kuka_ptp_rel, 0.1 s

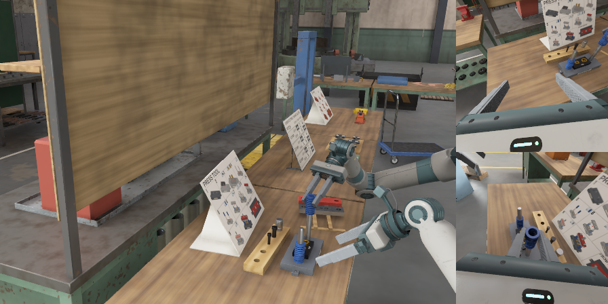R joints 53 28 -35 117 -115 80 5, 644 -33 188, 43 68 -60, 85 -53 0, 34. L joints 29 63 2 129 -107 82 18, 583 381 233, 72 -30 -63, -39 -92 0, 128. Torso joints 638. Base. Camera 665 1400 798, 19 -94 -29, -98 -20 2

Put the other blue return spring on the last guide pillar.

R: PTP_REL {A1 -1.70, A2 0.25, A3 -0.38, A4 -0.09, A5 -0.92, A6 -1.35, A7 -0.97}
R: GRIP(23.6)
